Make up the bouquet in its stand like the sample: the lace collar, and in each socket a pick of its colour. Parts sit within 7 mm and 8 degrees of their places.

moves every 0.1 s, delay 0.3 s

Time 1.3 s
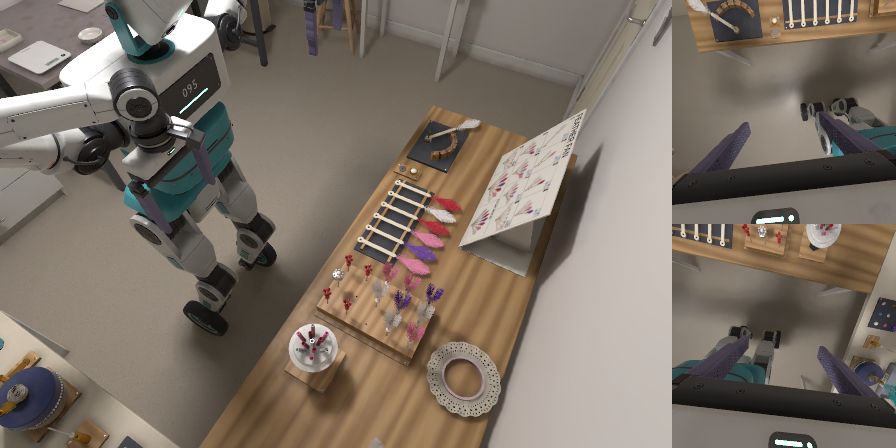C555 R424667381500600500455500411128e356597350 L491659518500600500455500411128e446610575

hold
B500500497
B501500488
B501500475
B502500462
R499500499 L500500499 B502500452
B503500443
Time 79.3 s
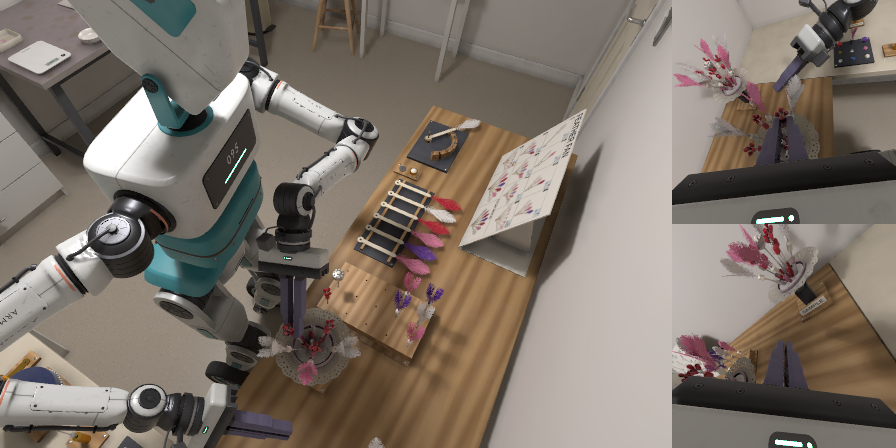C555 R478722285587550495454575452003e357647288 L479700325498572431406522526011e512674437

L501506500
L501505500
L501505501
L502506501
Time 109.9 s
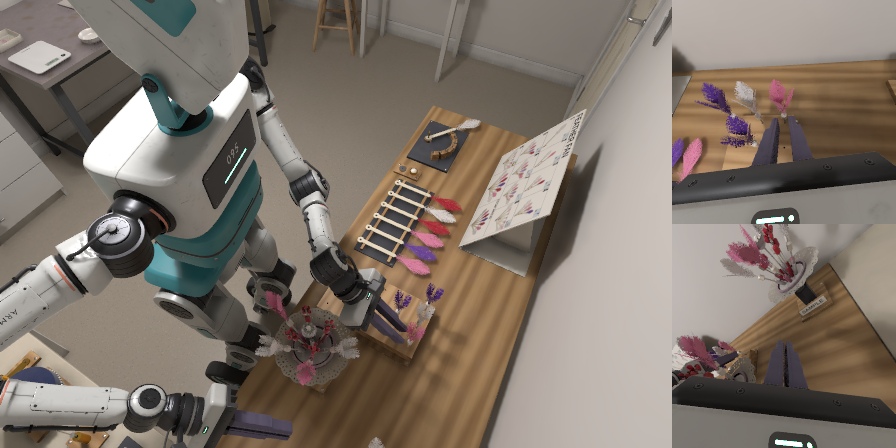C555 R477722285587550495454575452003e357647288 L538733337562574475462500407018e482705424

L509510497e510493501
L506507498e507495501
L503504499
hold
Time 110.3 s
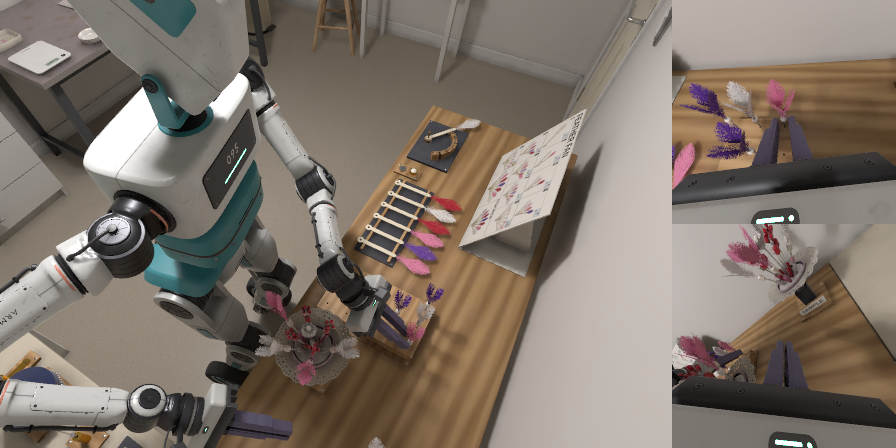C555 R478722285587550495454575452003e357647288 L542738335562574475462500407018e486702425

hold
L500500500500500500491
hold
hold
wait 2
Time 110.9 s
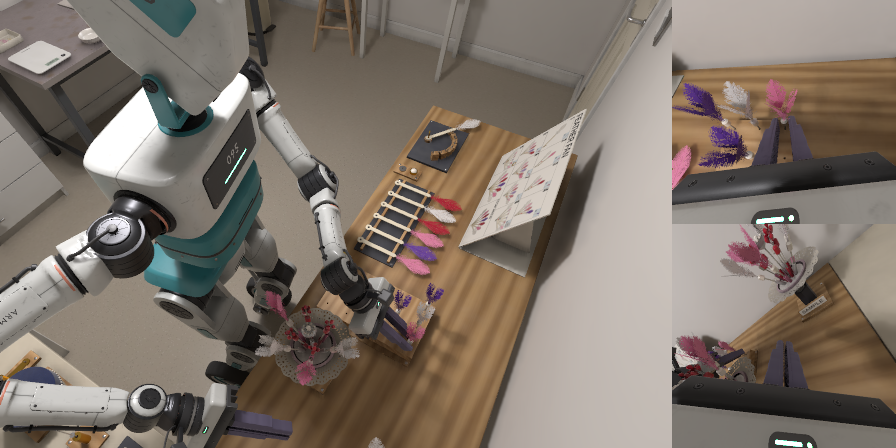C555 R478722285587550495454575452003e357647288 L543739335562574475462500407018e487702425

hold
L500498500
L500490500500500500497
L499481500500501500500e509491500
L496474501499502500500e515489505
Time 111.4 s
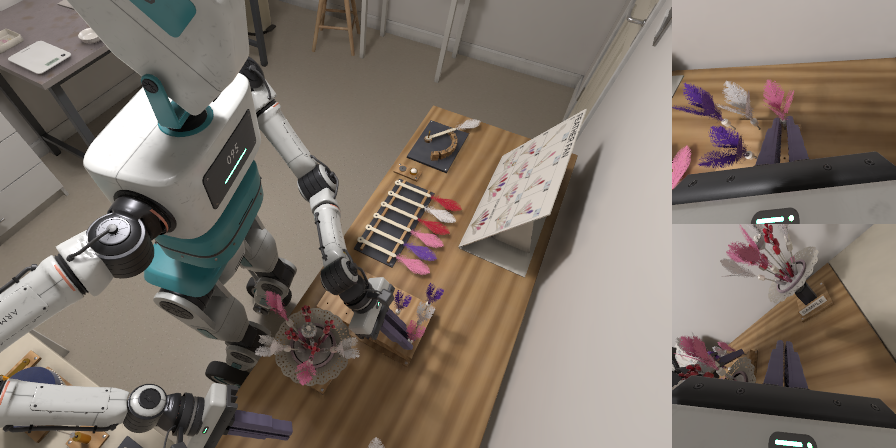C555 R478722285587550495454575452003e357647288 L543739335562574475462500407011e487702425

L492472503499505501500e514493510
L484472505497510502500e511502517
L479474506495514502500e509507525
L478480505494516502500
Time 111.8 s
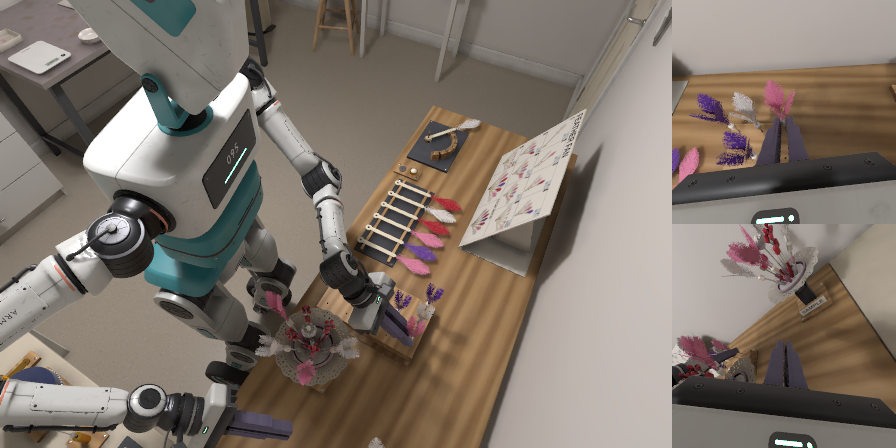C555 R478722285587550495454575452003e357647288 L542731335562574473461499408011e490699426

L481484502494517502500
L483488500494518502500
L483490500494518503500
L483490500494518503500
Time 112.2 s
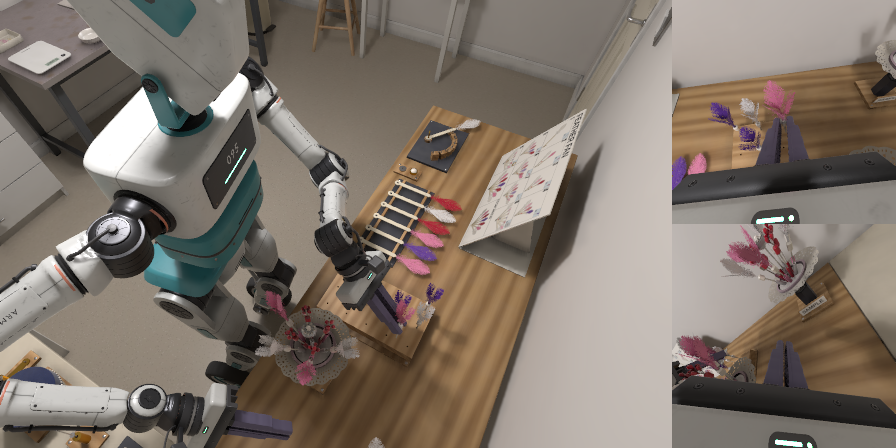C555 R477722285587550495454575452003e356647288 L533719337551573455441491419011e495702438

L484490499493517503500
L484490499493517503500
L484490500494518502500
L484490500494518502500
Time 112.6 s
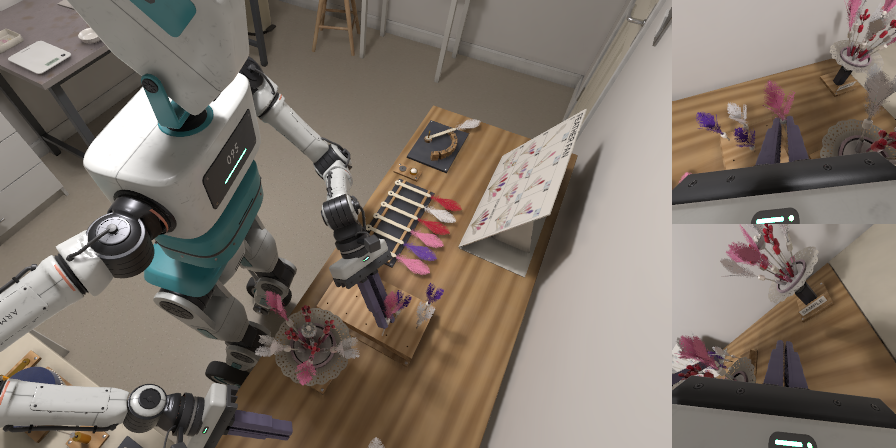C555 R478722285587550495454575452003e356647288 L525715337534569436422482440011e497703448

L484490500493517503500
L484490500493517503500
L484490500494518502500
L484490500494518502500
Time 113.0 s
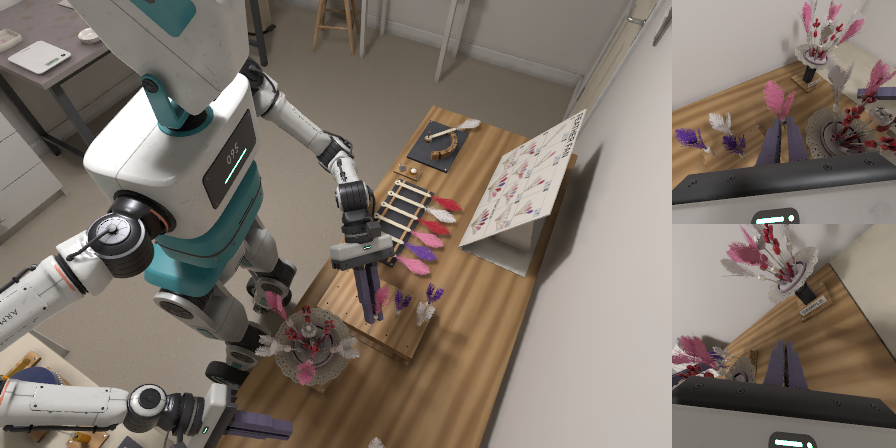C555 R478722285587550495454575452003e356647288 L518710337512563424410474464011e498703455

L484489500494518502500
L484490500494517503500
L483490500494517503500
L484491500494516502500
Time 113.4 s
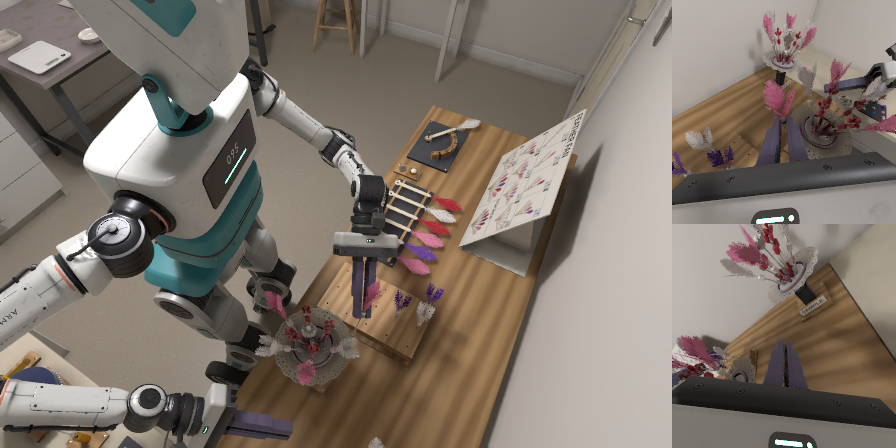C555 R478722285587550495454575452003e357647288 L511706338489556418405469492011e500702457

L486494500495513502500
L489500499497509501500
L491506498498505500500
hold
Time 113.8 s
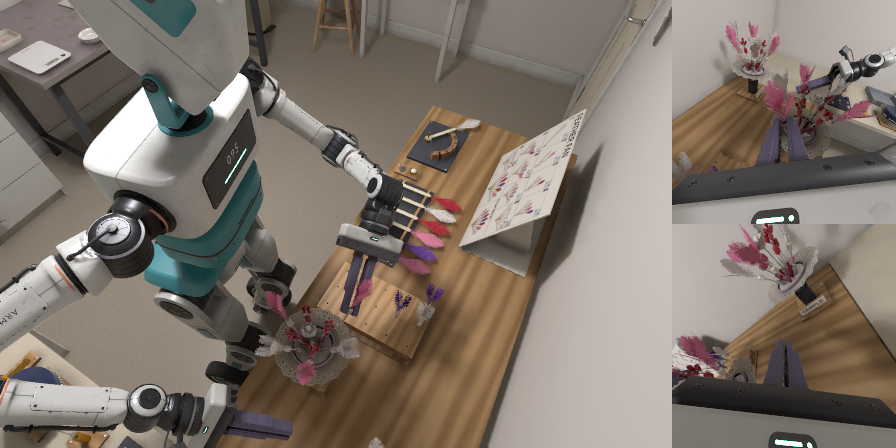C555 R478722285587550495454575452003e357647288 L504702338467547418408466518011e500701455

hold
L500500500
hold
hold
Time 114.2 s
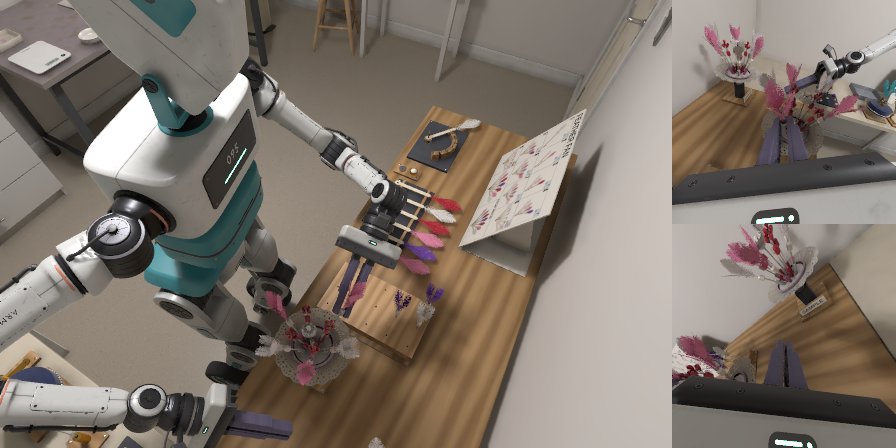C555 R478722285587550495454575452003e357647288 L502703337461545420409466525011e499702454

L499500498
L498500496501500501500
L498501496
L498502496
L498503497
L498505499
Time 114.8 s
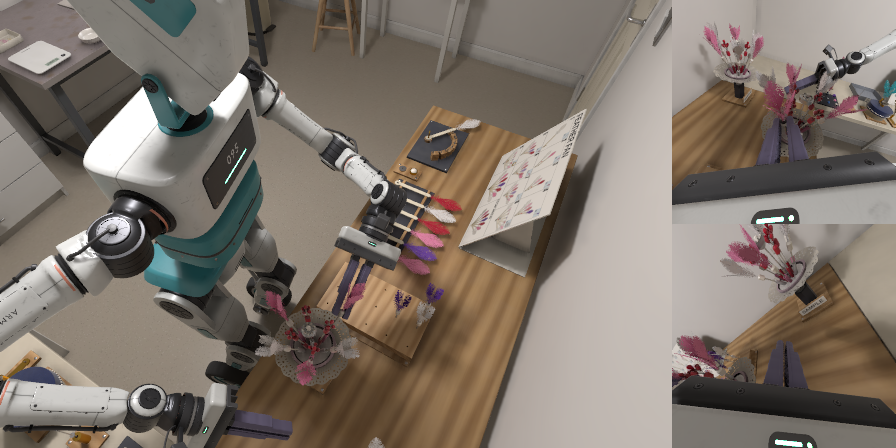C555 R478722285587550495454575452003e357647288 L501703336461545420410465524011e499702453

L498505499
L498505499
L498505499
L498505499
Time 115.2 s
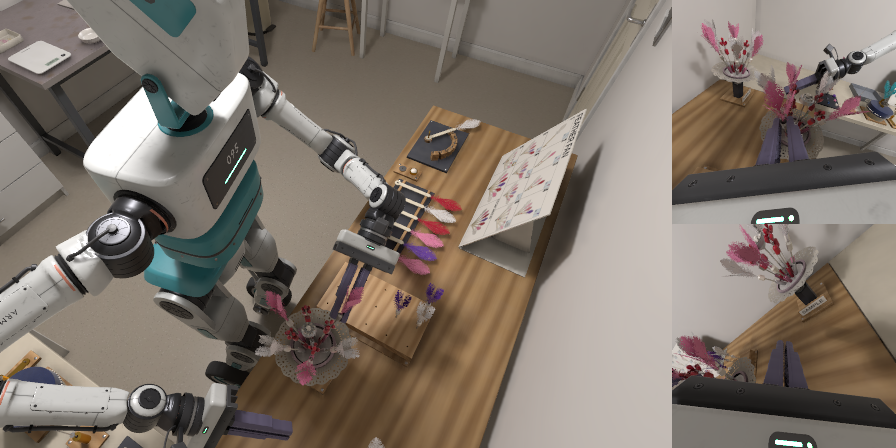C555 R478722285587550495454575452003e357647288 L500704335461545420410465524011e499703453

L498505499
L498505499
L498505499
L498505499
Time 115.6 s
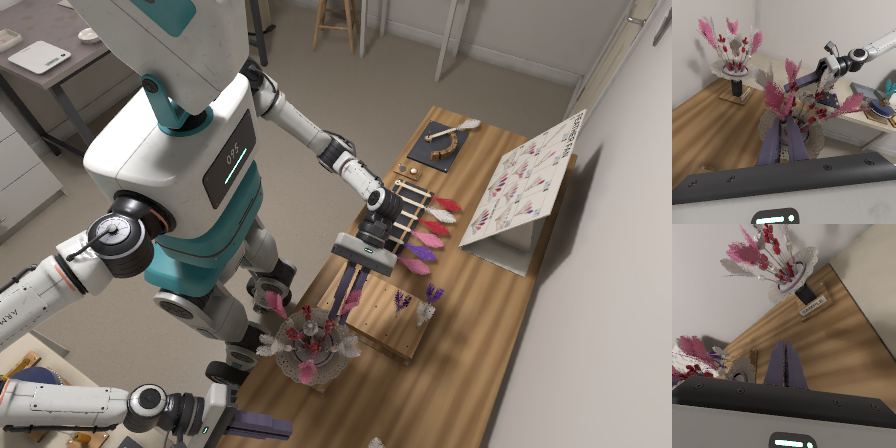C555 R478722285587550495454575452003e357647288 L499706335461546420410465524011e498703453

L498505499
L498505499
hold
hold
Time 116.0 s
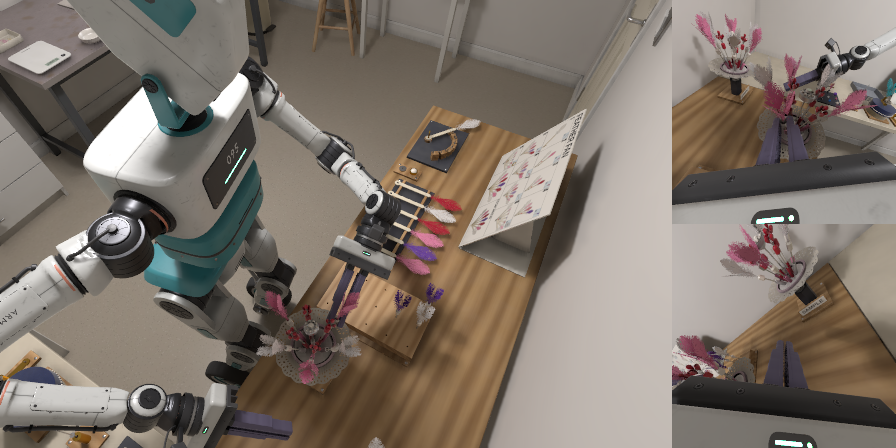C555 R478722285587550495454575452003e357647288 L498708334461546420410465524011e497704453

hold
L500501500500501500507
hold
hold
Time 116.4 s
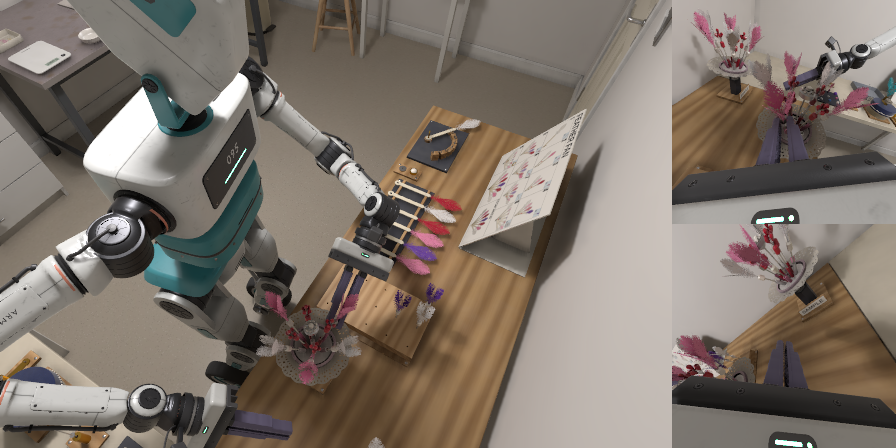C555 R477722285587550495454575452003e357647288 L498710334461545420410465524011e496705453

hold
L501498502
L504494508
L510490517500499499500
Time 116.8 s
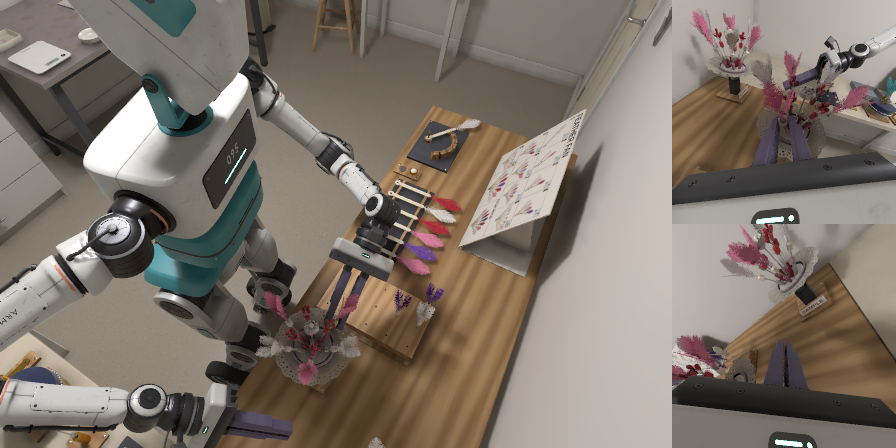C555 R478722285587550495454575452003e357647288 L498710334460545420410465525018e496705453

L516486528500498499500
L523486533499496497500
L532491533497491494500
L537498531496487492500
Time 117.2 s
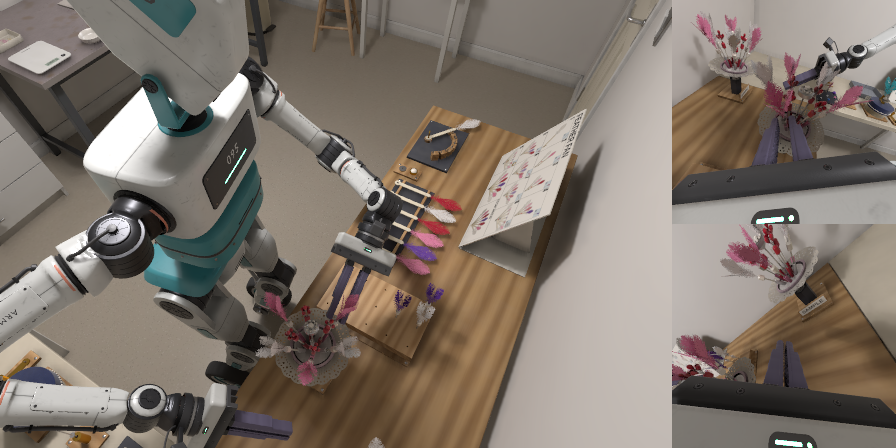C555 R478722285587550495454575452003e357647288 L501707339462546420409466524018e498704458

L539504529496486491500
L540512526496485490500
L540522522496485490500
L538531518496485490500
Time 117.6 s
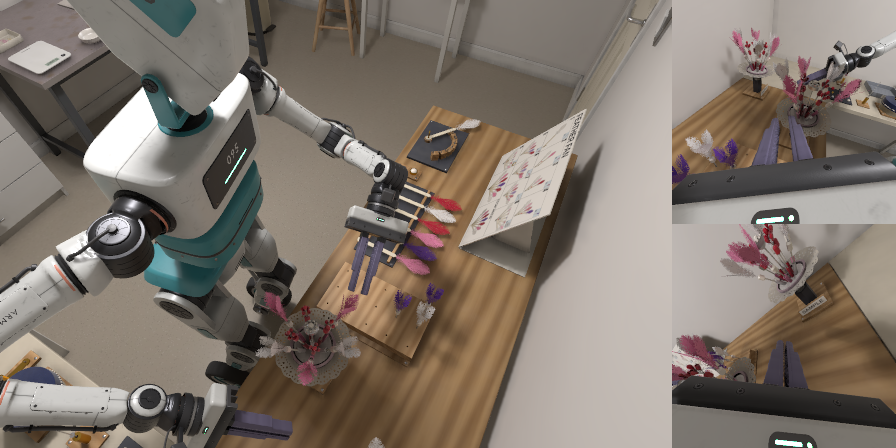C555 R478722285587550495454575452003e356647288 L515704353479545413404476511018e496705474

L536537514496486490500
L534541509496487491500
L532541502496488493500
L527536491497491494500
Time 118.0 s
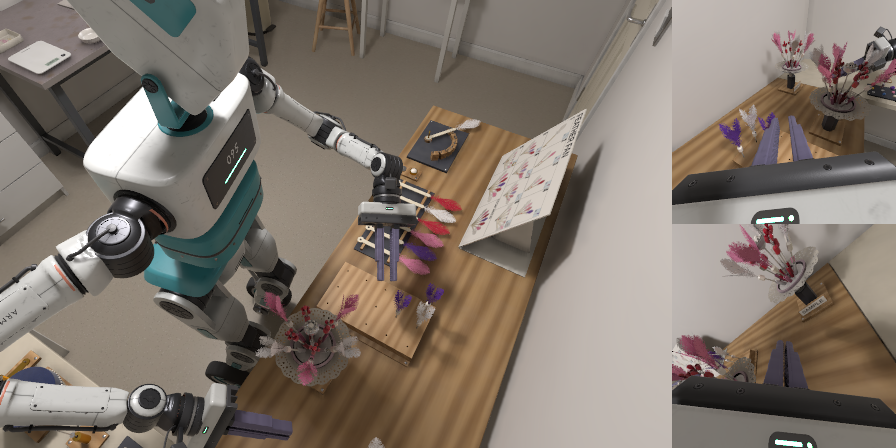C555 R478722285587550495454575452003e356647288 L532715363505541409401490490018e486710483

L520527478499494496500
L513518473
L508511477
L504506486
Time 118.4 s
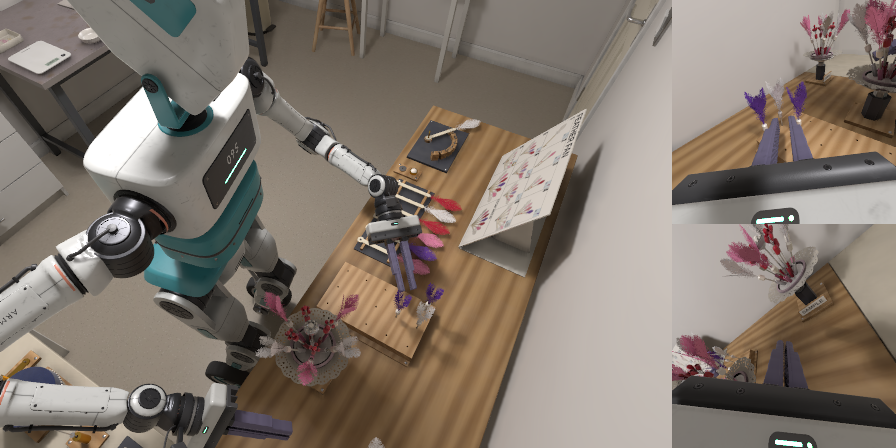C555 R478722285587550495454575452003e357647288 L545731361523534409403500476018e481716478

L501502494
hold
hold
L502502492
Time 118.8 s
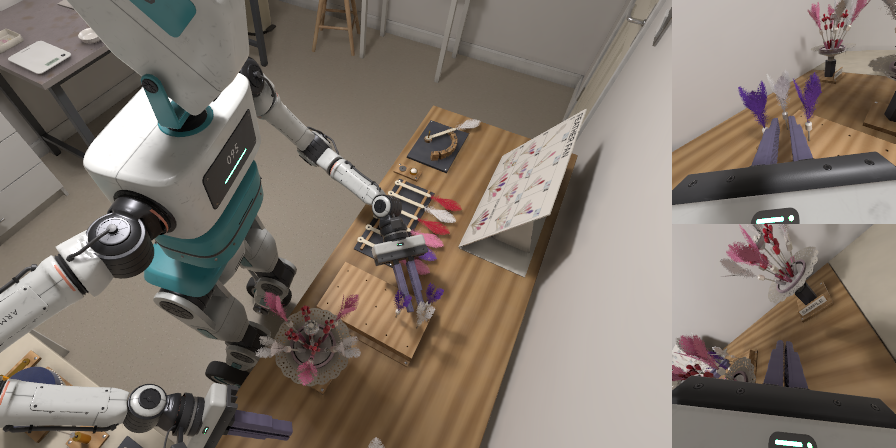C555 R478722285587550495454575452003e357647288 L548735353524534409403500474018e482716471

L503505485500499500500
L503506483499499500500
L503506486
L502503491
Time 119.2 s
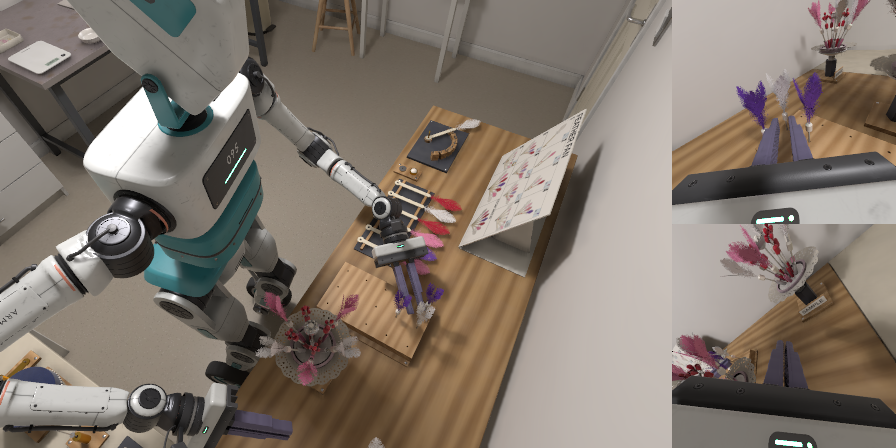C555 R478722285587550495454575452003e357647288 L549736351524534409403500474018e483716468

hold
hold
L500500500500500500491
hold
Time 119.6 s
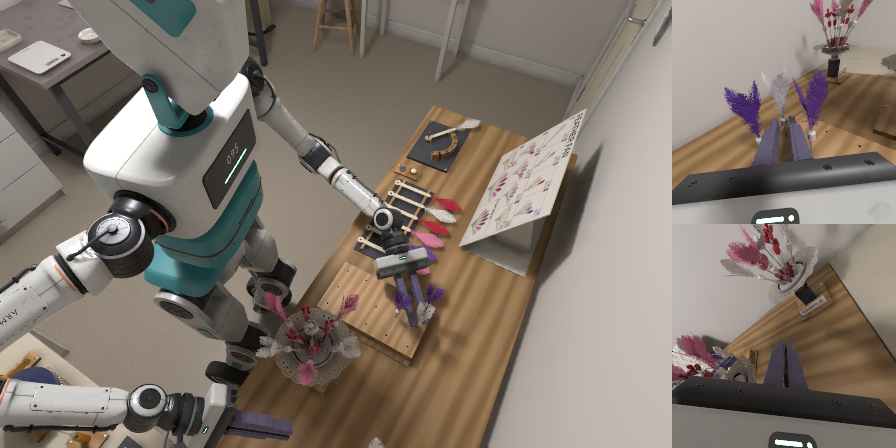C555 R478722285587550495454575452003e357647288 L550738345525534409404500473018e484716464

hold
hold
hold
hold
L500499500
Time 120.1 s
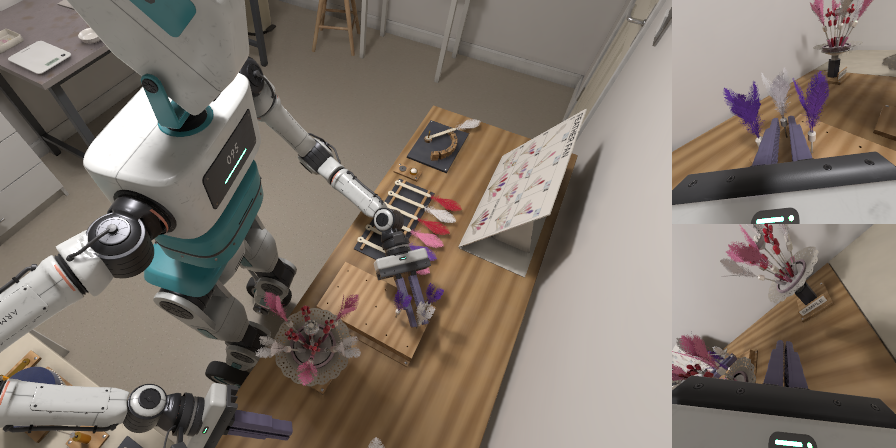C555 R478722285587550495454575452003e357647288 L550738345525534409404500473011e484716464

L500492501500500500497
L500485501500500500506
L500484500
L500487500
L500491501
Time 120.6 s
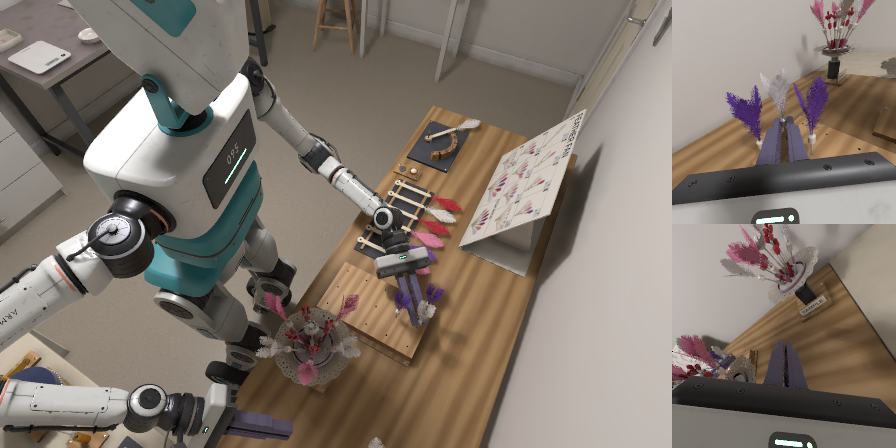C555 R478722285587550495454575452003e357647288 L549735346525534409404500473011e484715464

L500495503
L498497508
L496498514
L494496519499500500500
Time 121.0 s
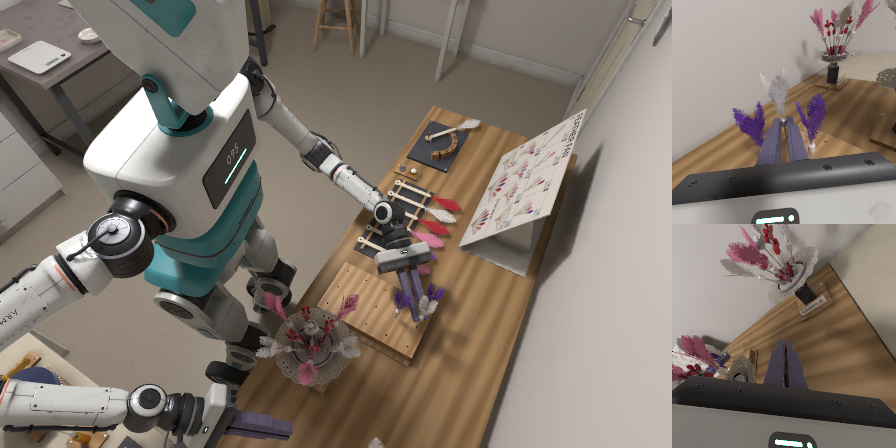C555 R478722285587550495454575452003e357647288 L549730346525534409404500473011e485715465

L493492524497501500500
L489484530494502500500
L484475533491502500500
L473470526489503499500
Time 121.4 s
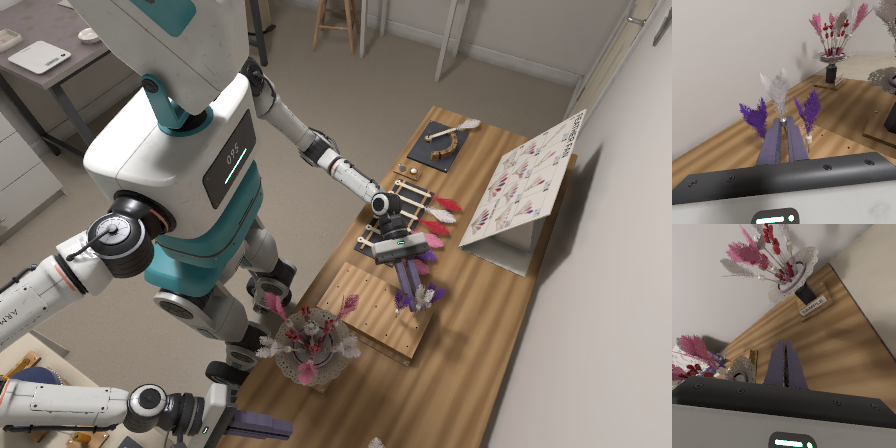C555 R478722285587550495454575452003e356647288 L547728354525532409404500474011e482716473

L463469515488503499500
L457470504488503499500
L454472496489503499500
L454475490490502499500
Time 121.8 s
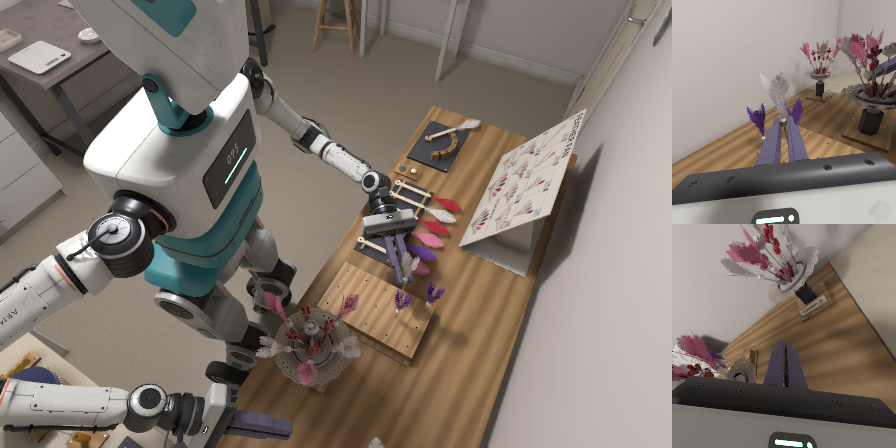C555 R478722285587550495454575452003e356647288 L536716366522518404403497477011e474716487

L454478485490502500500
L454482480491503500500
L455485476492503499500
L457488472493502499500
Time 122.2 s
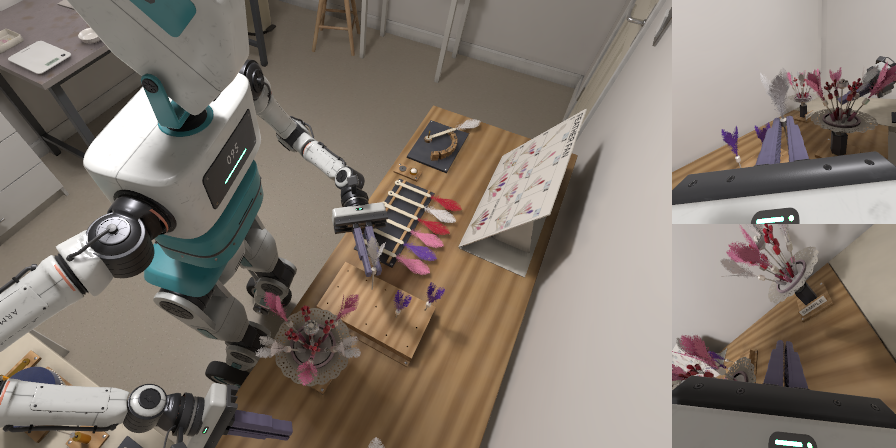C555 R477722285587550495454575452003e356647288 L516705362519503402402494481011e462720489

L460491469493501500500e473512473
L464493471494501500500
L470497475496502500500
L481503482497502500500
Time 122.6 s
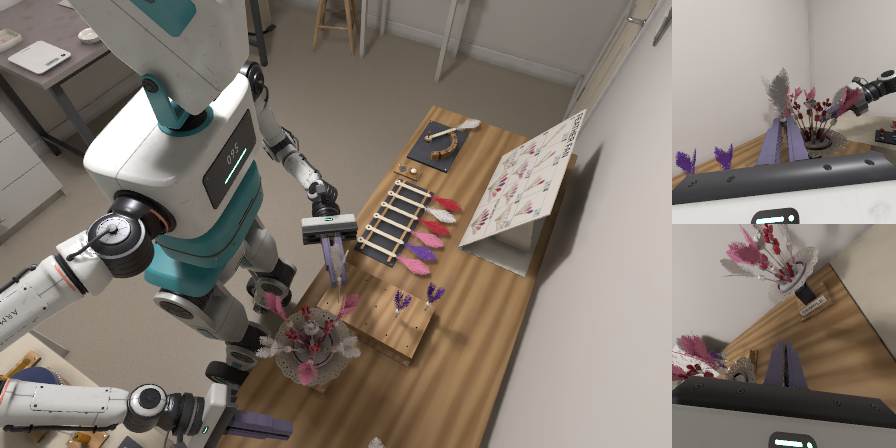C555 R478722285587550495454575452003e357647288 L497700350517491402402493484011e451725480

L490507488
hold
L499501499
hold
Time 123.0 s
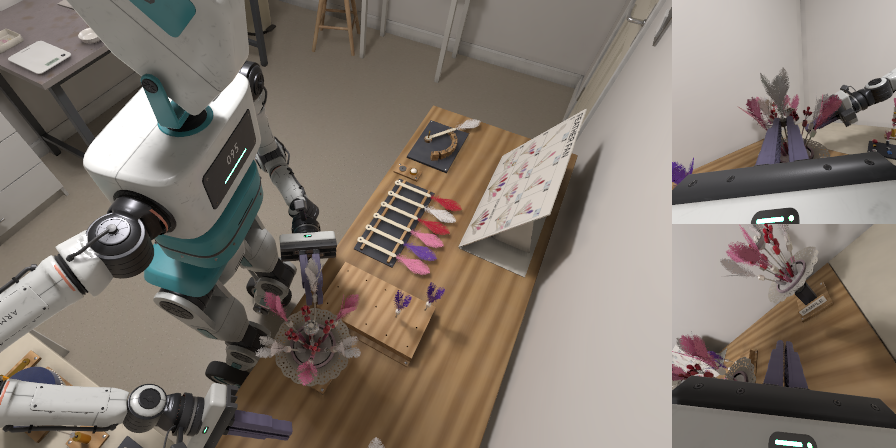C555 R478722285587550495454575452003e357647288 L488701342515487402401492486011e448727475

hold
L500501500
L499503502500499499500
L498504502
L499504501
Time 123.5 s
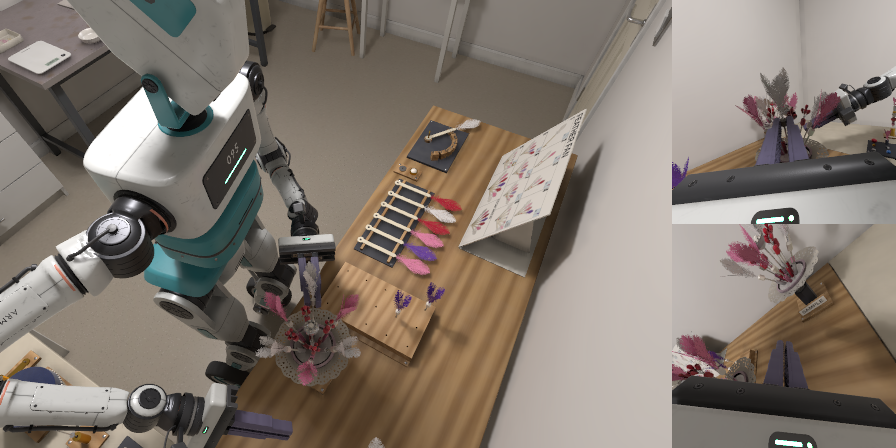C555 R478722285587550495454575452003e357647288 L488701341515487402401493486011e448727475

L500504499
L500504498
L500505498
L500505498
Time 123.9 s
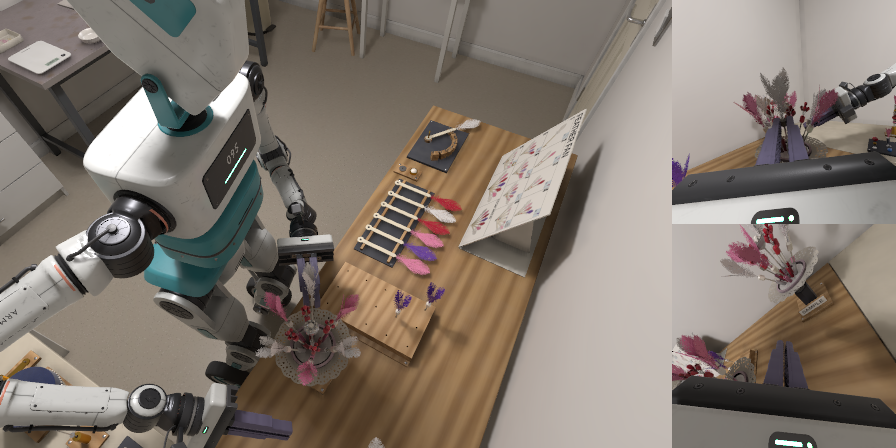C555 R478722285587550495454575452003e357647288 L487703342515487402401493485011e449726476

L500505498
L500505498
L500505498
L500505497e505499500
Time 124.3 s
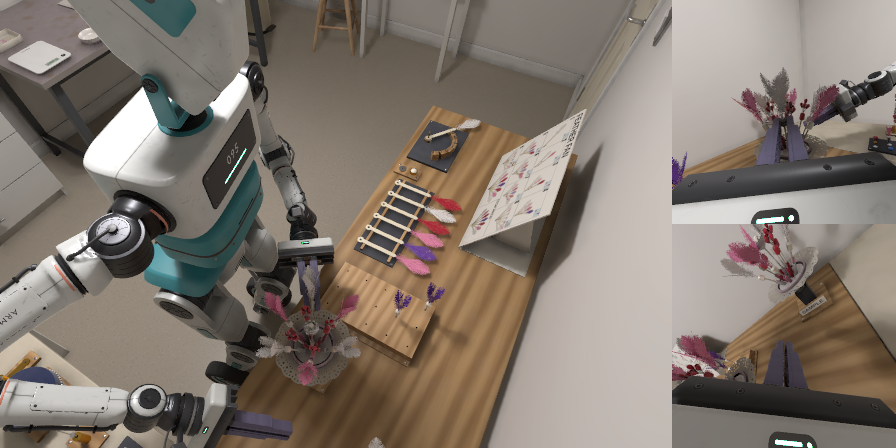C555 R478722285587550495454575452003e357647288 L487705341515486402401493486011e452726477

L500504498e503500499
L500505498e501500499
L500506498e498501498
L500504498e496501496
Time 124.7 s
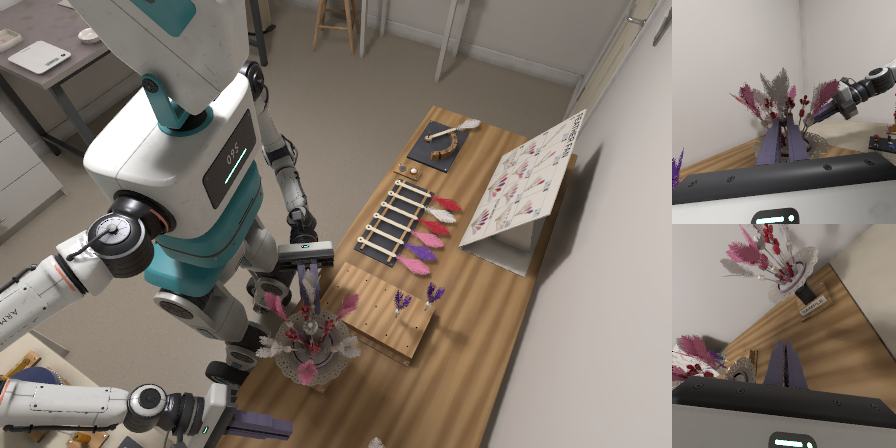C555 R478722285587550495454575452003e357647288 L487707340515486402401493485011e455725477

L500503498e495501497
L500502499
hold
hold
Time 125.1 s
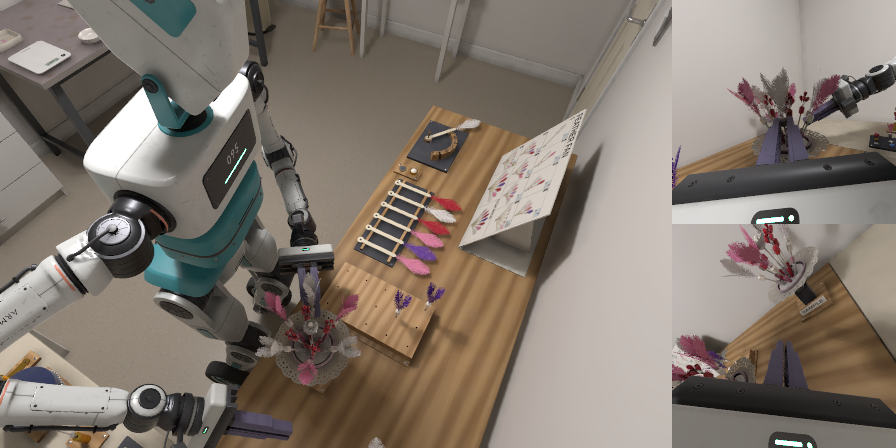C555 R477722285587550495454575452003e357647288 L487708339515486402401493486011e453726476

L500502500501500500510
L500502500501500500507
hold
hold
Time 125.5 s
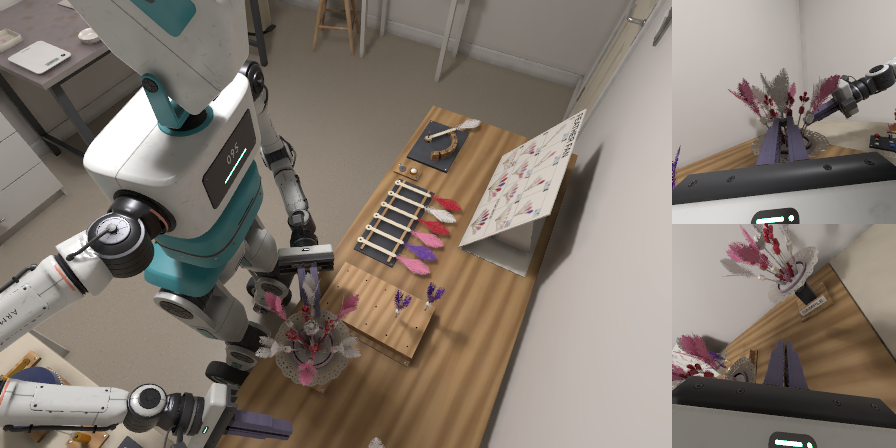C555 R477722285587550495454575452003e357647288 L487708339515486402401494485011e453726476

R499500500 L500500501
R494497497 L500501506
R488493493 L498502512
R479486489 L496502522
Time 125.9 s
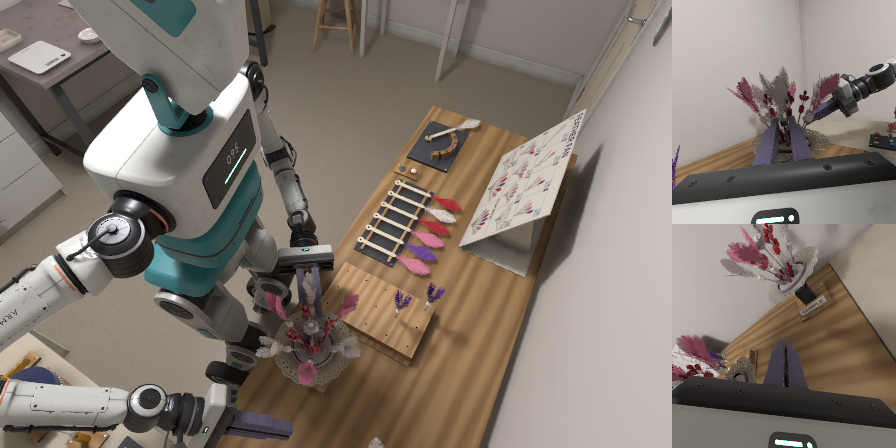C555 R477722285587550495454575452003e356647288 L487709339515487402401494485018e453726476

R472480488500500500536 L495503530
R472477491 L494503537
R477477494 L493502541499500500532
R484483496 L494499538
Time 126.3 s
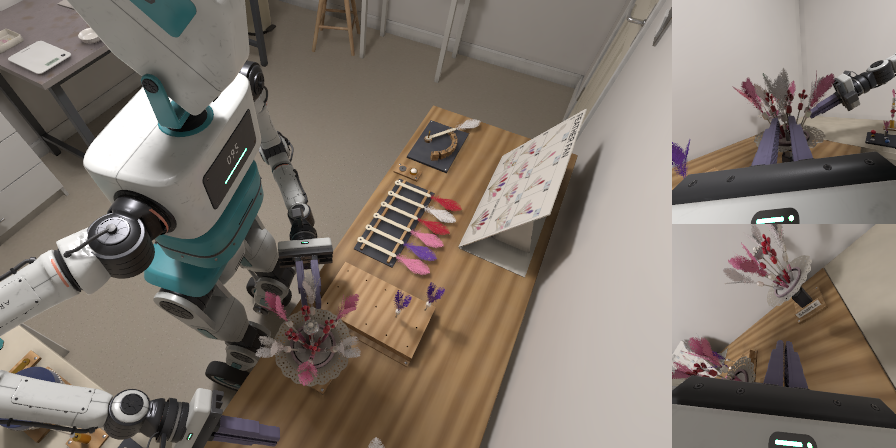C555 R469716281586550495454575452003e347645299 L486710348515487402401493485018e447724484

R490489498 L495496531
R496494499 L497495522
R499498499 L498497514
L499499506
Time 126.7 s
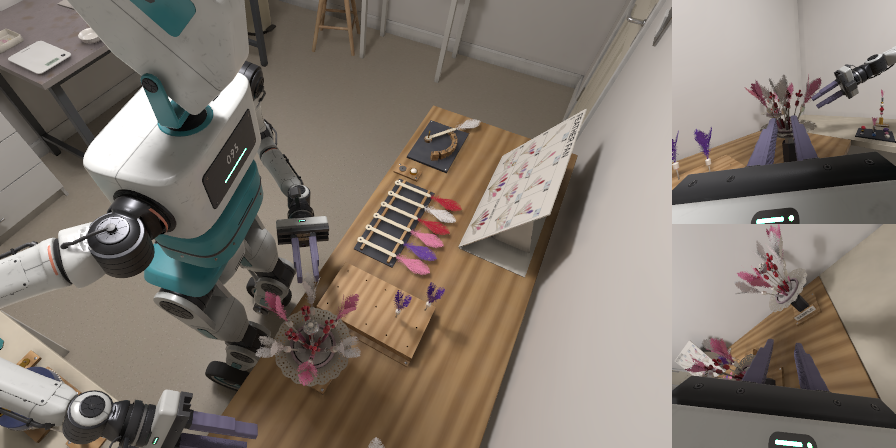C555 R461709279586550495454575452039e340643309 L483710364515487402401493485048e435720495

L499499502
hold
hold
hold
